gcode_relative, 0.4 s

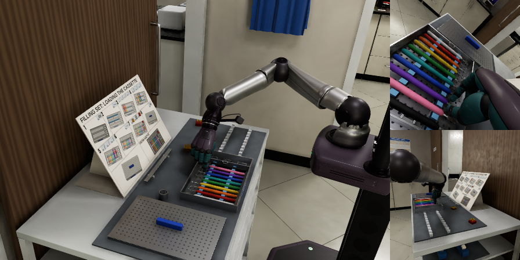R 487 285 894, -1 9 -100, -15 99 9, 0, tips 15 36 125, 16 57 126, 6 44 66, -10 41 59, -21 40 54. Base. Camera 58 1297 1646, 38 -79 -48, -89 -45 5

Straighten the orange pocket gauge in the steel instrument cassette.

G91 G1 X-19.6 Y29.4 Z12.3 A-3.7 B-0.7 C0.5 S0.8
M100 (index) 0.5 0.0 -0.3
M100 (middle) 0.1 1.0 4.5
M100 (ring) 0.1 0.2 2.4
M100 (little) 0.7 -2.0 3.2
